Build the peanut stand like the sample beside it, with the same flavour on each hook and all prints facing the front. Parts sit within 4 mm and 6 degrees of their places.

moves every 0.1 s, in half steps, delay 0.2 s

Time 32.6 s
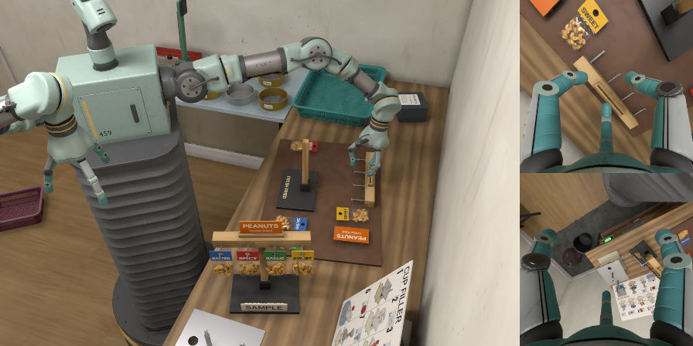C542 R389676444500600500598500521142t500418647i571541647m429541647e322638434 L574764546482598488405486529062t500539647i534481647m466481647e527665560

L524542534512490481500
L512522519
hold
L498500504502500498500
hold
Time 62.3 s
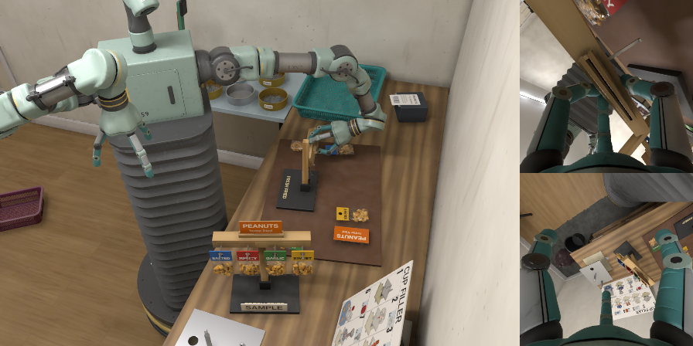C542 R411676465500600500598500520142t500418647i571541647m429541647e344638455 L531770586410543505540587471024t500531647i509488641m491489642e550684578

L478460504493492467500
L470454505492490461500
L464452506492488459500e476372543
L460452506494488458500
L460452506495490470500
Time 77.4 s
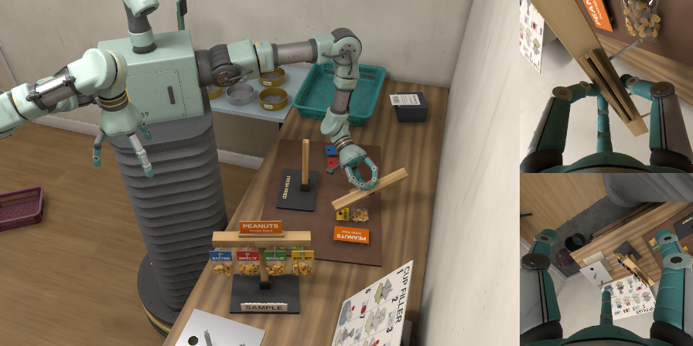C542 R411676465500600500598500520142t500418647i571541647m429541647e344638455 L571764520540545420504586550024t500531647i509488641m492488641e551668576

L499518512498496498500
L499518512
L499518512
L501514510
L499510508
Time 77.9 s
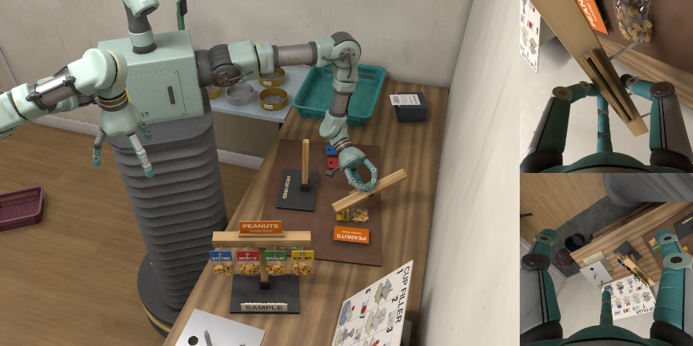C542 R411676465500600500598500520142t500418647i571541647m429541647e344638455 L571768521541544420504587549024t500531647i509488641m492488641e551672577

L497506508
L493502511
L489498513
L485496516
L485496516
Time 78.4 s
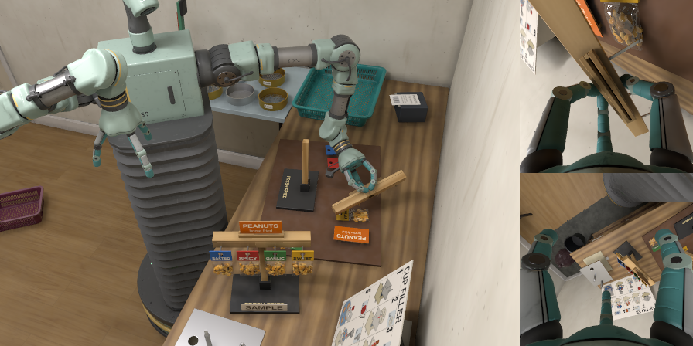C542 R411676465500600500598500520142t500418647i571541647m429541647e344638455 L571770523542544420504587549024t500531647i509488641m492488641e550674578

L487492509504498500500
L488488503510498503500
L492480499517496506500
L498470496525494510500e501434486
L506460499531492511500e498412480
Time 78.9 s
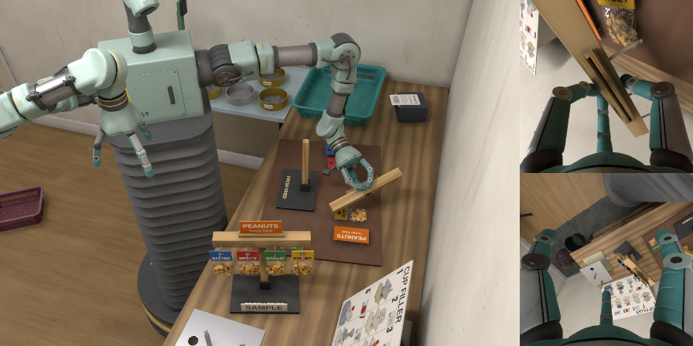C542 R411676465500600500598500520142t500418647i571541647m429541647e344638455 L569770525542546422503585552024t500531647i509488641m492488641e550673578

L513454507538490514500e492398479
L526454519540490516500e489394467
L539452528538490516500e484400463
L554448537527492511500e482414478
L566448538e483436492
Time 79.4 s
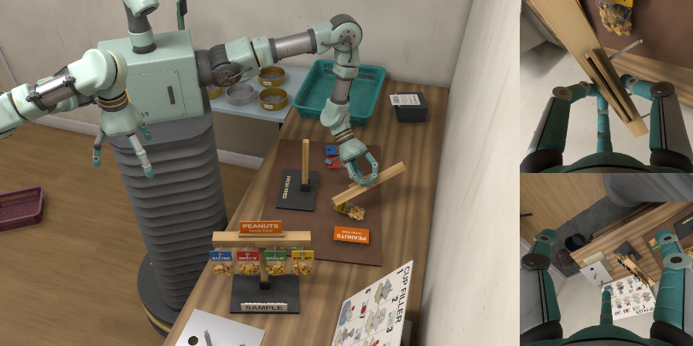C542 R411676465500600500598500520142t500418647i571541647m429541647e344638455 L572763526541567438492570571024t500531647i509488641m492488641e550656574

L573450529506498501500e486456503
L574450515
L566456495
L554462476
L540468462
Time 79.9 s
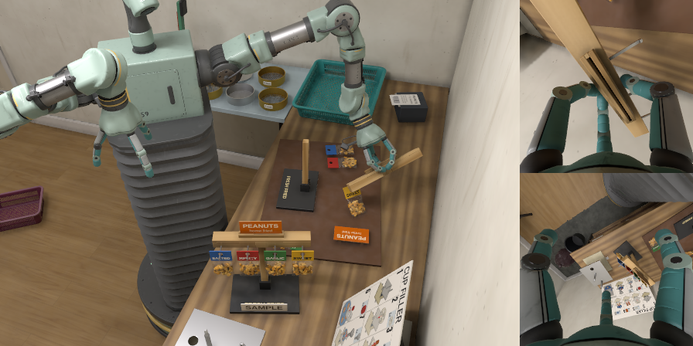C542 R411676465500600500598500520142t500418647i571541647m429541647e344638455 L586754531540574446487563577024t500531647i509488641m492488641e547642571

L530472455
L520472456
L512470463
L507466473
L504462483
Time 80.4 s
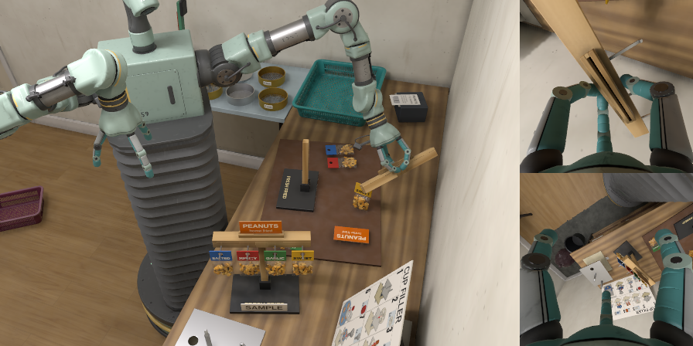C542 R411676465500600500598500520142t500418647i571541647m429541647e344638455 L594748523540574446487563577024t500531647i509488641m492488641e546640570

L501460492
L498456500
L495446513
L492430525
L491420533
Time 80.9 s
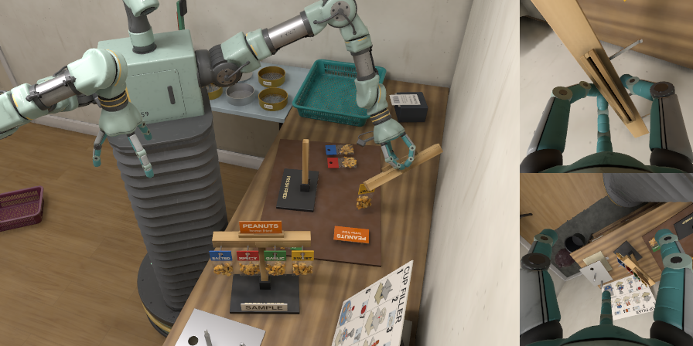C542 R411676465500600500598500520142t500418647i571541647m429541647e344638455 L595742520540574446487563577024t500531647i509488641m492488641e544635570

L491422535
L493442527
L494464517
hold
hold
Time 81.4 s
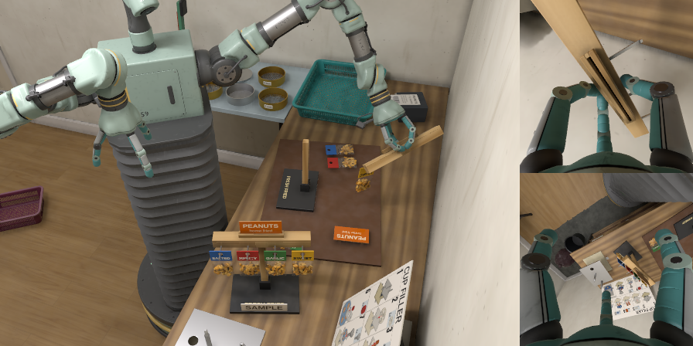C542 R411676465500600500598500520142t500418647i571541647m429541647e344638455 L594728526540574446488563577024t500531647i509488641m492488641e538625576

hold
hold
hold
hold
hold
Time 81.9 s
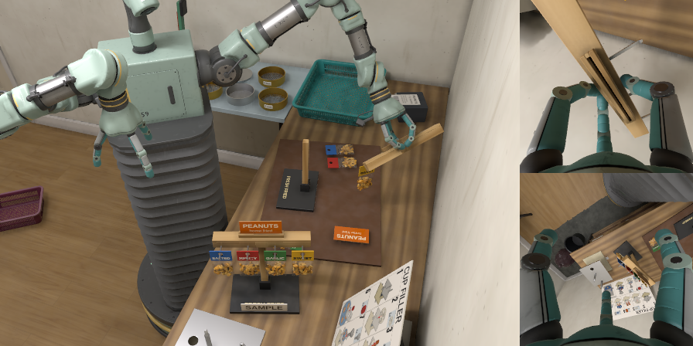C542 R411676465500600500598500520142t500418647i571541647m429541647e344638455 L594727526540574446488563577024t500531647i509488641m492488641e537623577

L496496502
hold
hold
hold
hold
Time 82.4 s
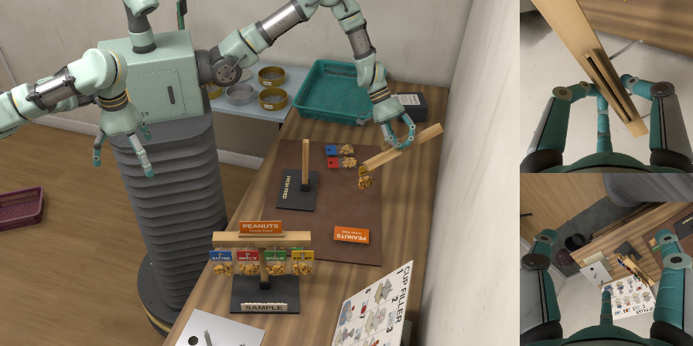C542 R411676465500600500598500520142t500418647i571541647m429541647e344638455 L594727526540574446488563577024t500531647i509488641m492488641e537623577

hold
hold
hold
hold
Le501506506
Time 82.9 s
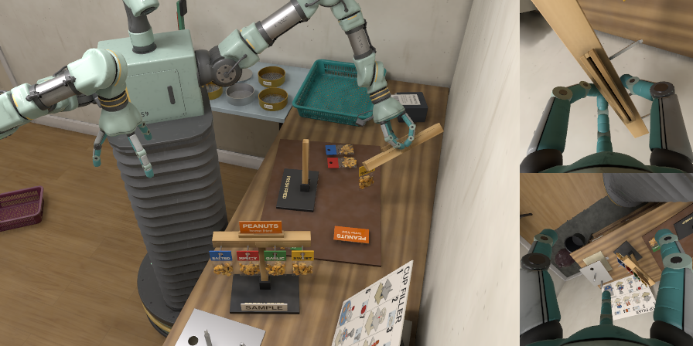C542 R411676465500600500598500520142t500418647i571541647m429541647e344638455 L594727526540574446488563577024t500531647i509488641m492488641e537623577

R496506502e504510500 L496504502e501514506
R496522502e504526500 L496520502e500528504
R498542502e504544500 L496540502e502546500
R498558502e504558498 L496556500e504560498
R498564502e504562498 L496560500e506564497
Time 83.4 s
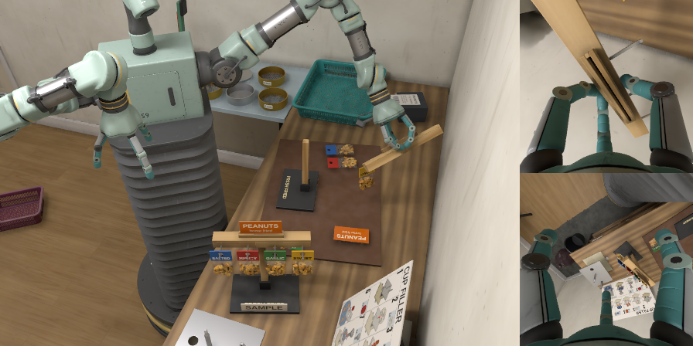C542 R411677465500600500598500520142t500418647i571541647m429541647e344639455 L594728526540574446488563577024t500531647i509488641m492488641e537625577

R496558502e502560498 L496556500e504560498
R496546502e502550502 L496542502e498552500
R496526502e502532504 L496524502e496536500
hold
hold
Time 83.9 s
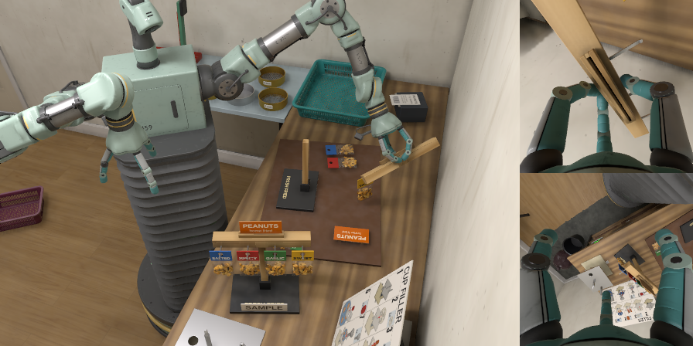C542 R411690465500600500598500520142t500418647i571541647m429541647e344651455 L594741526540574446488563577024t500531647i509488641m492488641e537637577

hold
hold
hold
hold
hold
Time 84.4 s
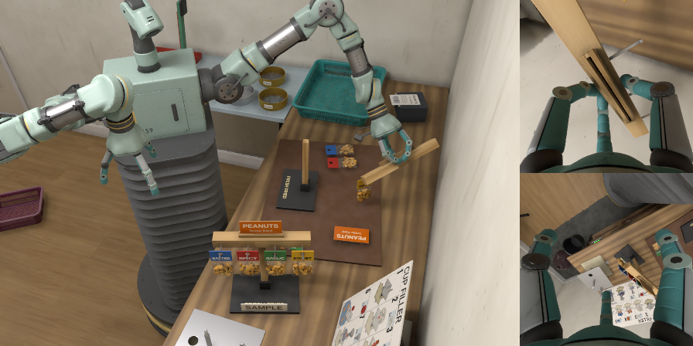C542 R411691465500600500598500520142t500418647i571541647m429541647e344653455 L594742526540574446488563577024t500531647i509488641m492488641e537639578

hold
hold
L489498511500506500500
L482498522500514500500
L475500535500524500500
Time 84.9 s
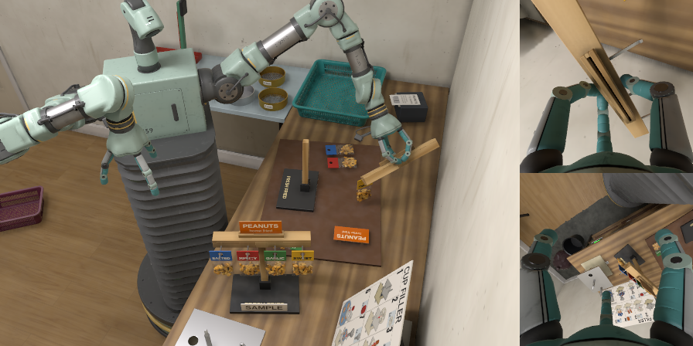C542 R411691465500600500598500520142t500418647i571541647m429541647e344653455 L594742526540574446488563577024t500531647i509488641m492488641e537639578

L470500541500534500500
L466502546500540500500
L463502548500546500500
L460500546500548500500
L462500544500548502500
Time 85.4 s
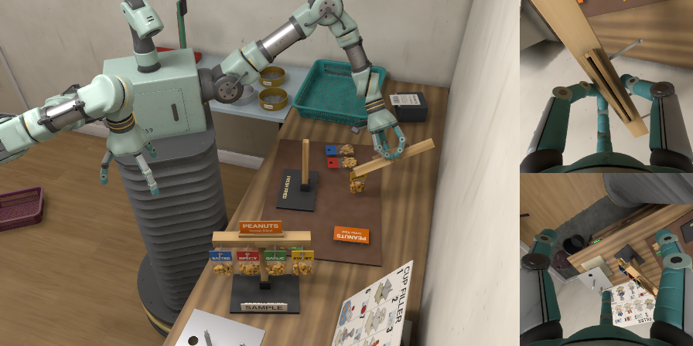C542 R411691465500600500598500520142t500418647i571541647m429541647e344653455 L590742532531574440501563578024t500531647i509488641m492488641e536639581

L464498540500548502500
L465498536500550500500
L469496529500550500500
L472494523500550500500
L474494519502548500500
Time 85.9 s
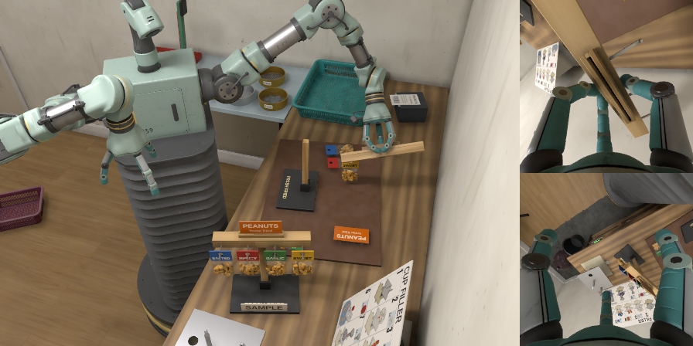C542 R411691465500600500598500520142t500418647i571541647m429541647e344653455 L581743541506574433529563572024t500531647i509488641m492488641e537641582

L475494515502548500500
L479492508500548500500
L480492504500548500500
L482492498500548500500
L481492494500548500500
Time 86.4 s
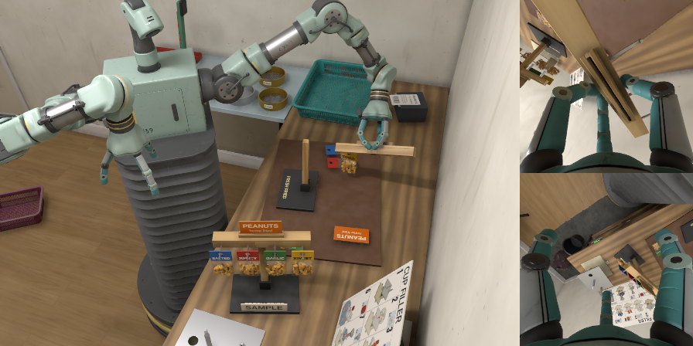C542 R411691465500600500598500520142t500418647i571541647m429541647e344653455 L577742544485574434550563560024t500531647i509488641m492488641e539645582

L483492490500548500500
L484492485500548500500
L486490479500548500500
L486492477500548500500
L487492473500548500500
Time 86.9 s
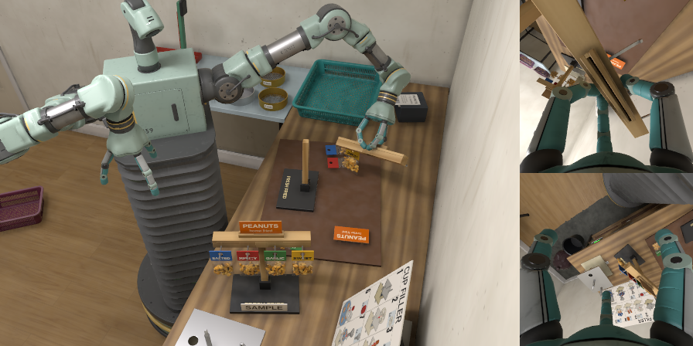C542 R411691465500600500598500520142t500418647i571541647m429541647e344653455 L572741542462574445568563537024t500531647i509488641m492488641e542650580

L487492469500548500500
L486492465500548500500
L486494461498548500500
L486496459498548498500
L486498457498546498500
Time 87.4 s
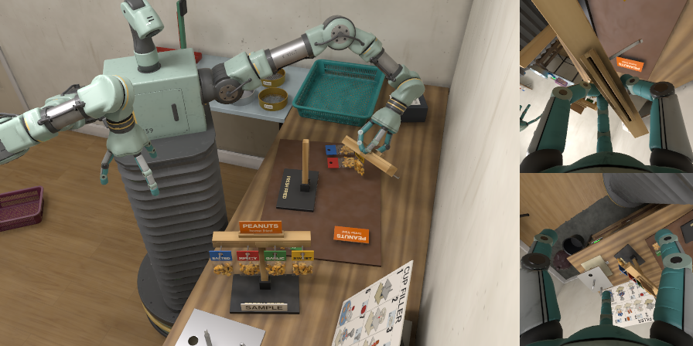C542 R411691465500600500598500520142t500418647i571541647m429541647e344653455 L570741536445574461577563512024t500531647i509488641m492488641e545656575

L486498461500542498500
L486500465500538500500
L487502473500530500500
L488506479500522500500
L489504487
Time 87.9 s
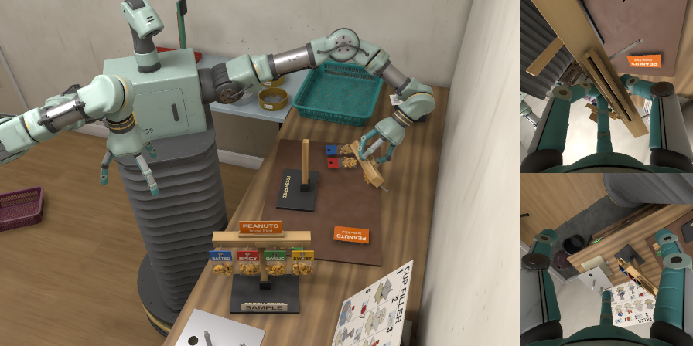C542 R411691465500600500598500520142t500418647i571541647m429541647e344653455 L567741528436574480577563487024t500531647i509488641m492488641e548663568

L491502493500506500500
hold
L494496501500502500500
hold
hold
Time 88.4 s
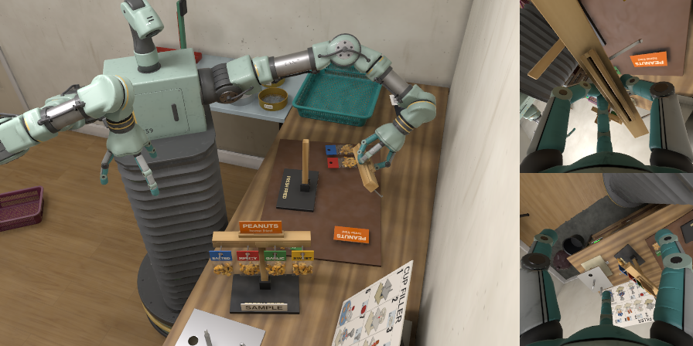C542 R411691465500600500598500520142t500418647i571541647m429541647e344653455 L566743525434574485575563481024t500531647i509488641m492488641e549666565

hold
hold
L504494498502502498500
L509494493502502496500
L507500493502502496500
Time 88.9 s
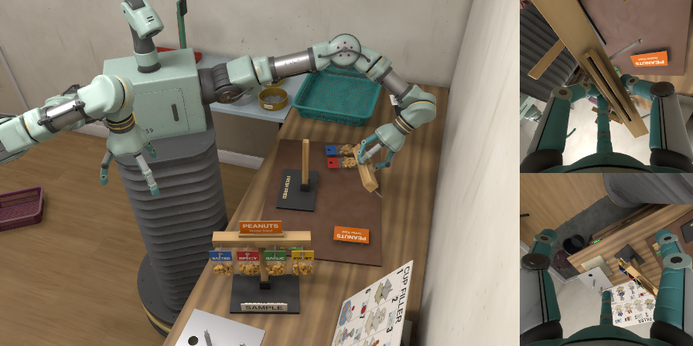C542 R411691465500600500598500520142t500418647i571541647m429541647e344653455 L566742525434574485575563481024t500531647i509488641m492488641e549666565

L498508496
L490518499
L482524502m503510497
L474524505
L464520504
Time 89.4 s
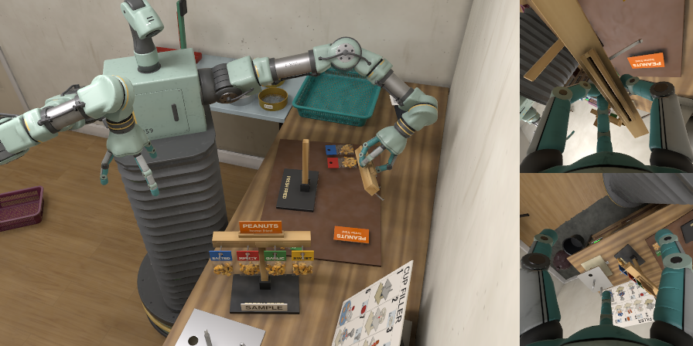C542 R411691465500600500598500520142t500418647i571541647m429541647e344653455 L567745524435575487576562481024t500531647i509488641m492488641e550668563

L450514505
L438508506498500500500
L428508507
L422514506
L422524506500498500500e493476509
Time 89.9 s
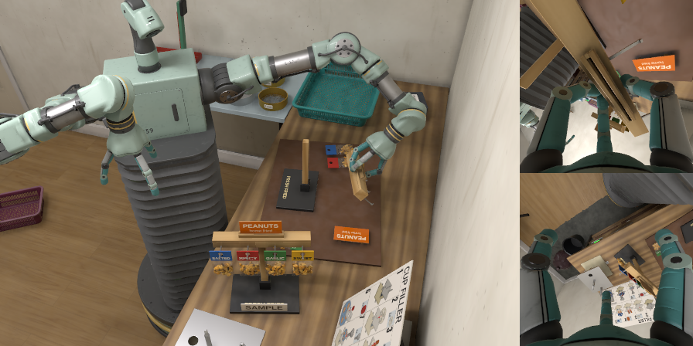C542 R411691465500600500598500520142t500418647i571541647m429541647e344653455 L559749524435575487576562480024t500531647i509488641m492488642e549666566

L426530505e497488506
L436536506501500506500e504512502
L448540505499504512500
L462544504500506522500
L474546505501508528500
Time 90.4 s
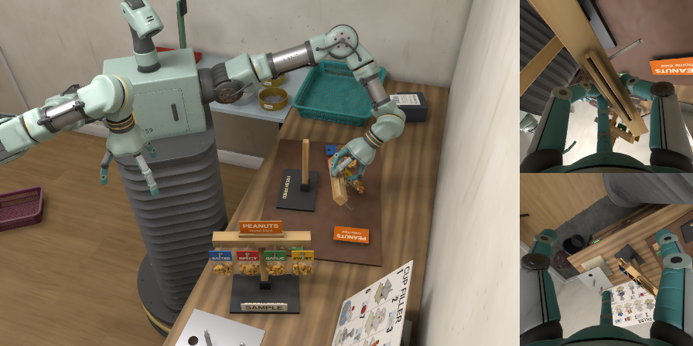C542 R411691465500600500598500520142t500418647i571541647m429541647e344653455 L546754525435574486576563481024t500531647i509488641m492488642e548661569

L486544503501508530500
L494542505501508530500
L497536508501506526500
L497532510500502522500
L495522509502500516500e483626532
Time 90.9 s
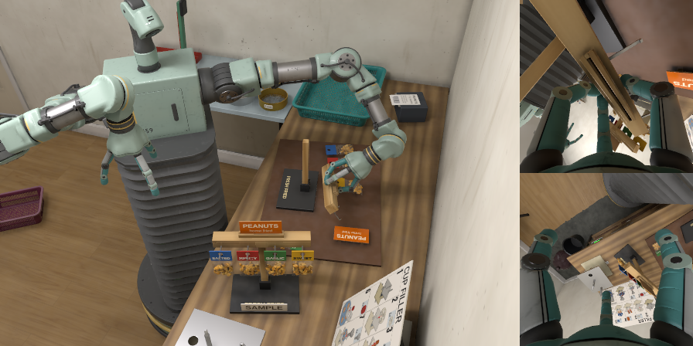C542 R411691465500600500598500520142t500418647i571541647m429541647e344653455 L540765525420559491560577477024t500531647i509488641m492488642e551681571

L492514505501500510500e486588518
L492510503e492554503
L494506501e497530494
L492504501
L490502503
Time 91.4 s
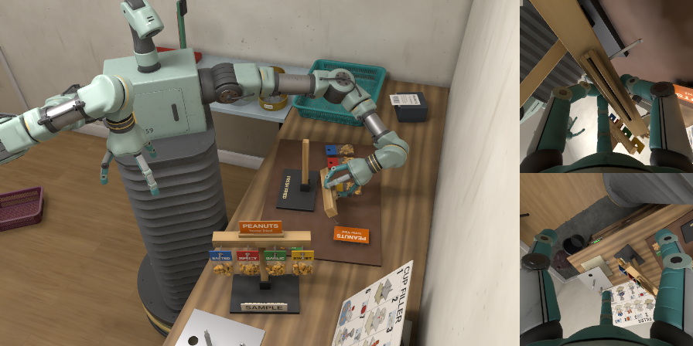C542 R411691465500600500598500520142t500418647i571541647m429541647e344653455 L540769526415552492552582477024t500531647i509488641m492488642e549704577

L486498503
L484496504
L480494504
L479490506498500500500
L479478510498500498500e513430489
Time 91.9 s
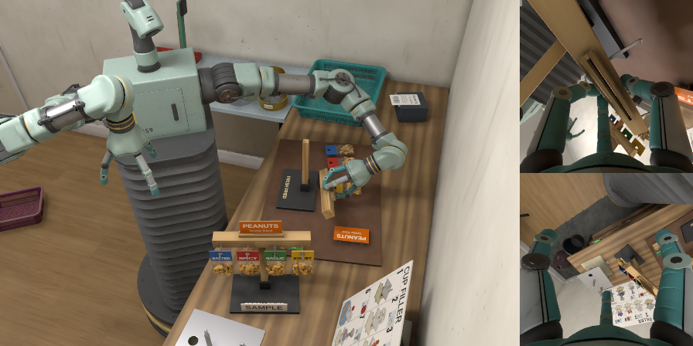C542 R411691465500600500598500520142t500418647i571541647m429541647e344653455 L539771526415552492552582477024t500531647i509488641m492488642e549704577

L474474505497500494500e519380452
L472468499499498490500e516354422
L474462497501496486500e506362425
L480460500500494484500e497390452
L488468503
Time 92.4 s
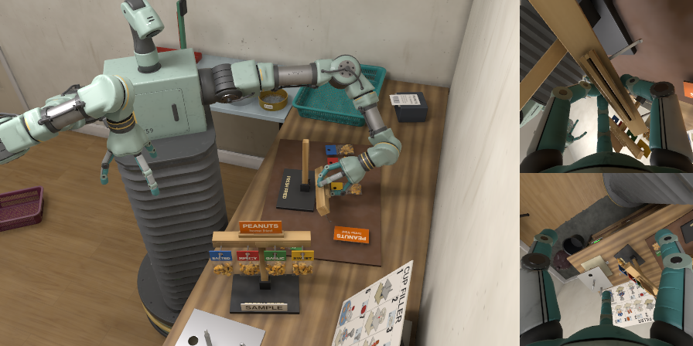C542 R411691465500600500598500520142t500418647i571541647m429541647e344653455 L534767526417554492555580476024t500531647i509488641m492489642e551688572

L493480507
hold
hold
hold
hold
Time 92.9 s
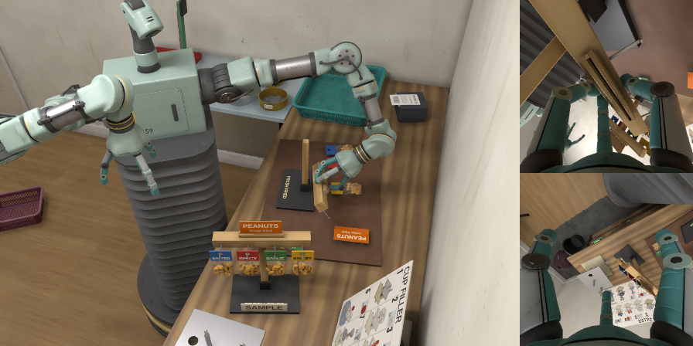C542 R411691465500600500598500520142t500418647i571541647m429541647e344653455 L532763527420560490560577477024t500531647i509488641m492489642e551672566

hold
hold
hold
L507486489498490504500
L515476474495478511500
L523468453494468519500
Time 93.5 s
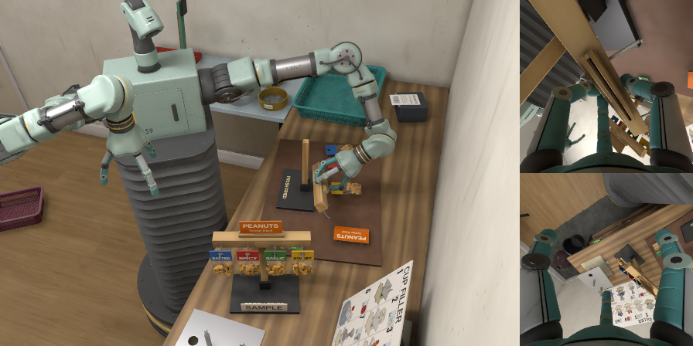C542 R411691465500600500598500520142t500418647i571541647m429541647e344653455 L532763526420559490560577477024t500531647i509488641m492489642e551672566

L524468437496466524500
L509472429503470528500
L483482435511478531500e498608544
L453492456521492526500e494632557
L431504477528508519500e487638546
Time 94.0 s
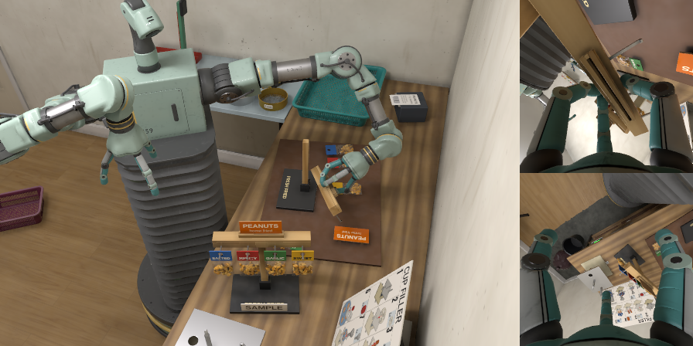C542 R411691465500600500598500520142t500418647i571541647m429541647e344653455 L536758516417549474553584487024t500531647i509488641m492489642e551679569

L423510492533522509500
L421514496534530503500
L425514494534534499500
L433516491534534497500
L444516488532534495500
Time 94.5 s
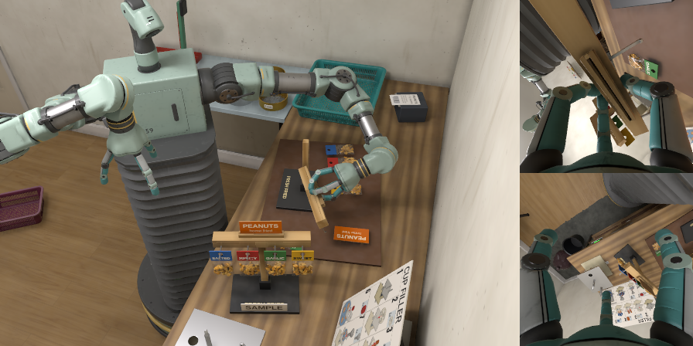C542 R411691465500600500598500520142t500418647i571541647m429541647e344653455 L524759511410542487542591501024t500531647i509488641m492489642e549703575

L452516487531534493500
L467512489527532493500
L479510492523526494500
L489506495516518494500
hold
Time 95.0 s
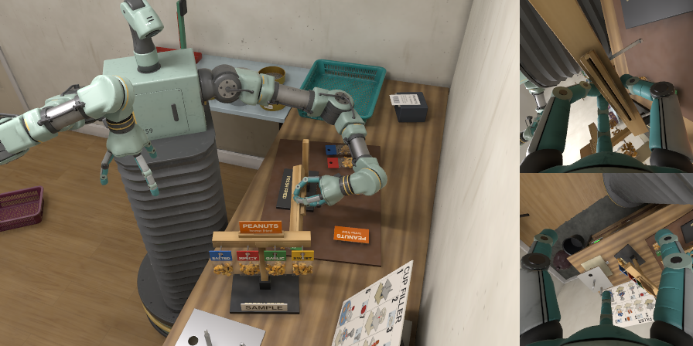C542 R411691465500600500598500520142t500418647i571541647m429541647e344653455 L514763509411544516545588511024t500531647i509488641m492489642e547717564

hold
hold
L496496502500502500500
hold
hold
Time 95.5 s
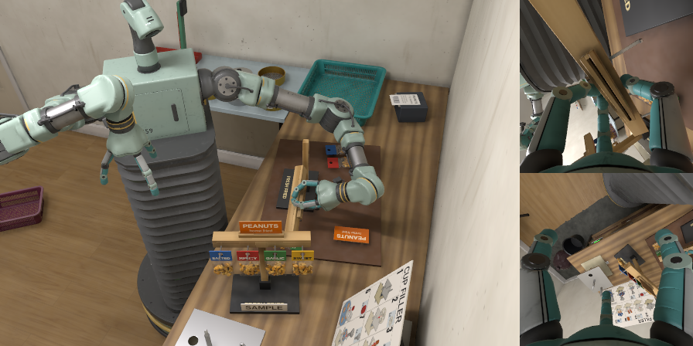C542 R411691465500600500598500520142t500418647i571541647m429541647e344653455 L512764509415544528549586514024t500531647i509488641m492489642e546719558

hold
L502504504498498500500
L505512508496496500500
L509518507
L507520507498496500500
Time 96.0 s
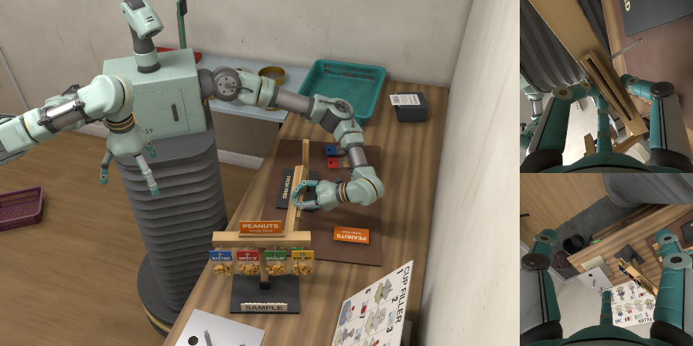C542 R411691465500600500598500520142t500418647i571541647m429541647e344653455 L512764508415544529549586513024t500531647i509488641m492488642e546719558

L507518505
L505514506
L502510504
L502504504
L504502502
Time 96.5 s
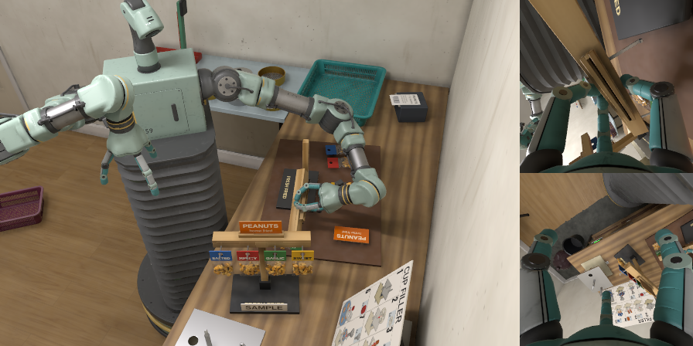C542 R411691465500600500598500520142t500418647i571541647m429541647e344653455 L514769509414544526548586513024t500531647i509488641m492489642e546720558

L508498501
L510498499
L512496499
L508494501500502496500
L502488502499502490500
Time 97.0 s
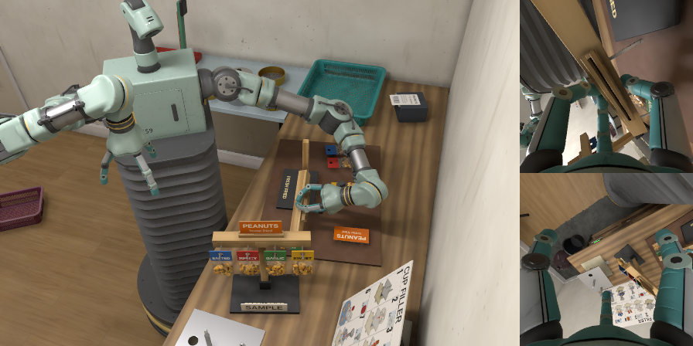C542 R411691465500600500598500520142t500418647i571541647m429541647e344653455 L516770509414544526548587513023t500531647i509489641m492488642e546720557

L494480503498504480500
L486470505495506472500
L479460506495508466500
L471454509492510461500
L465454510492510459500
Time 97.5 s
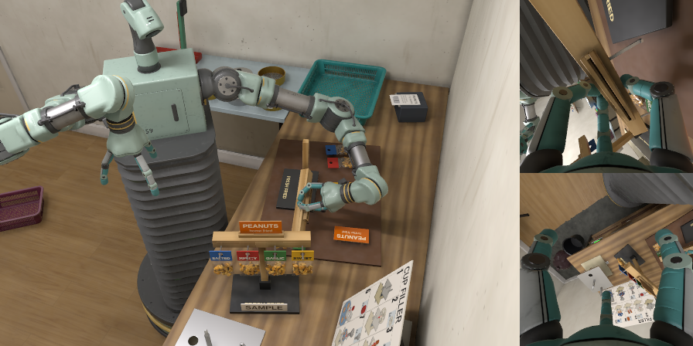C542 R411691465500600500598500520142t500418647i571541647m429541647e344653455 L517769509418550527554583512023t500531647i509489641m492488642e547717559

L461452510492510459500
L461452508495508470500
L463448508
L461450508
L457452508
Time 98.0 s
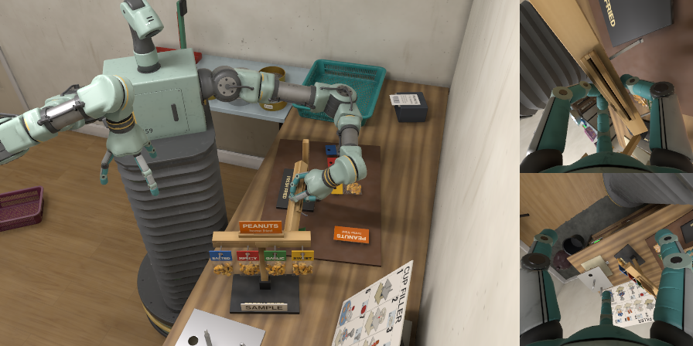C542 R411691465500600500598500520142t500418647i571541647m429541647e344653455 L511760511438573530577564503023t500531647i509488641m492488642e549709564

L449458511
L445462512
L441470512e496518496
L441474512
L447476511
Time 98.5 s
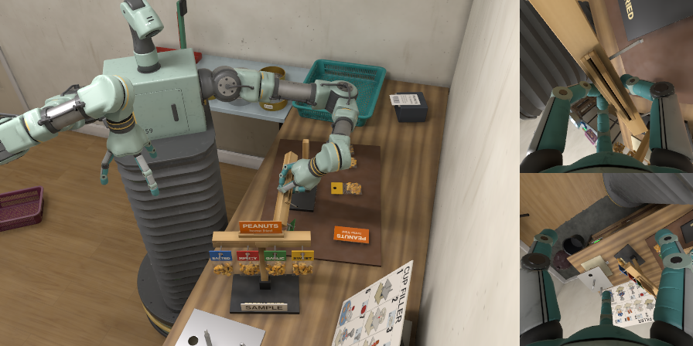C542 R411691465500600500598500520142t500418647i571541647m429541647e344653455 L502752512440575530578562502023t500531647i509488641m492488642e550707564

L457474508
L469468507
L479462506
L486462505
L492466503
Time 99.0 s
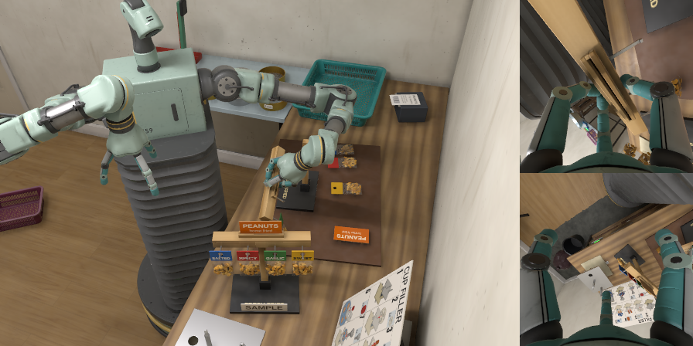C542 R411691465500600500598500520142t500418647i571541647m429541647e344653455 L493747514440574530578562502023t500531647i508488641m492489642e549709563

L496474502
L496482502
hold
hold
L498496502
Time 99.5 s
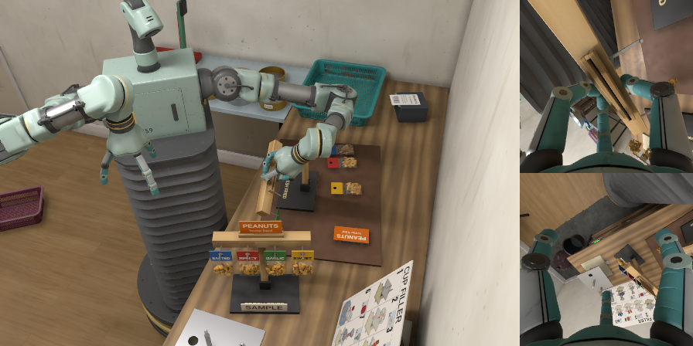C542 R411691465500600500598500520142t500418647i571541647m429541647e344653455 L491741514440574530578562502023t500531647i508488641m492489642e549708562

hold
hold
hold
hold
L498498502
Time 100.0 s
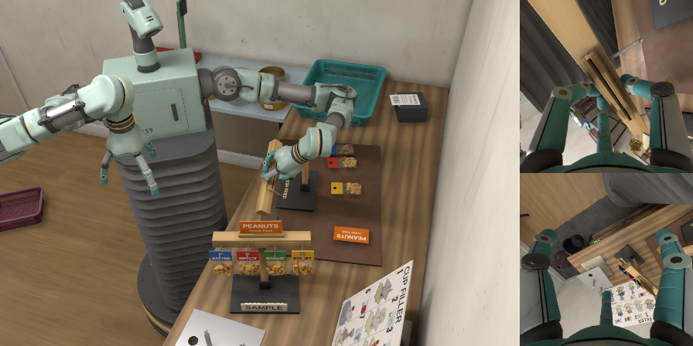C542 R411691465500600500598500520142t500418647i571541647m429541647e344653455 L491741514440574530578563502023t500531647i508488641m492489642e549708562

hold
hold
hold
hold
hold
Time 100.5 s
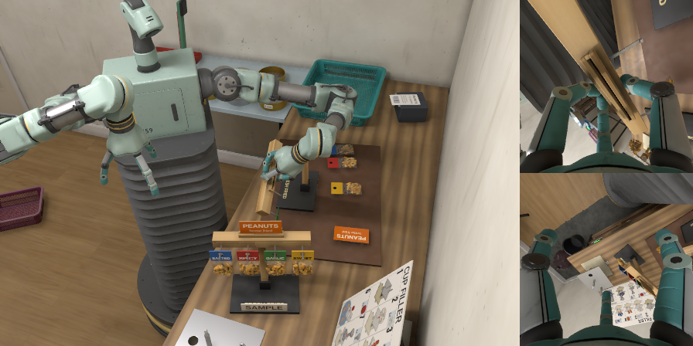C542 R411691465500600500598500520142t500418647i571541647m429541647e344653455 L491741514440574530578563502023t500531647i508488641m492489642e549708562

hold
hold
hold
hold
L498492504
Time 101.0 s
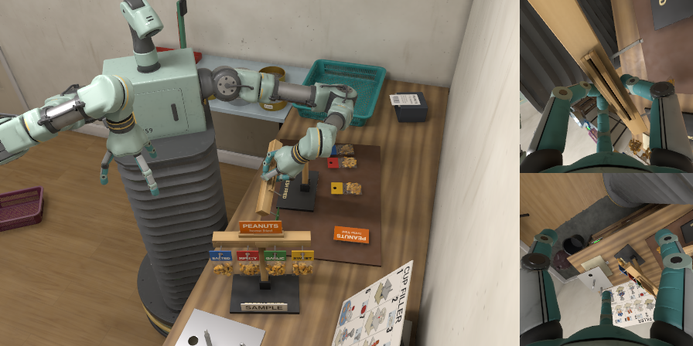C542 R411691465500600500598500520142t500418647i571541647m429541647e344653455 L491741514440574530578563502023t500531647i508488641m492489642e549708562

L505476506
L513454509500498500500
L528432515
L542416522500496500500
L560408534500494500500
